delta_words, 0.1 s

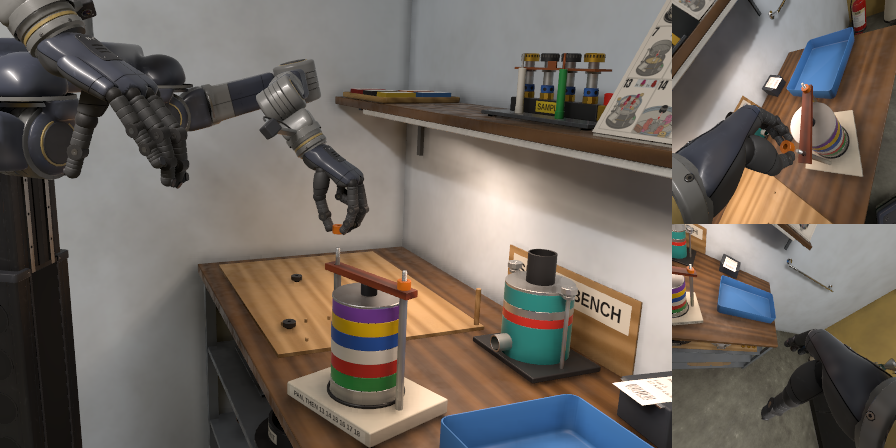R -216 115 694, 0 100 0, 98 0 -19, 96, tips 15 -12 123, 21 106 124, 4 106 125, -13 107 122, -28 104 102. L 7 279 1143, 0 100 0, -93 0 36, 14, tips 15 -33 124, 24 -61 125, 6 -63 125, -10 -43 56, -22 -42 51. Base. Camera 589, 0 24 97, 100 -2 0

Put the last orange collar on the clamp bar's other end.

R right 0 tipaway 0t500500500 L down 2 close 14t500492498i500503499m500506498r500500500l500500501 B500500500
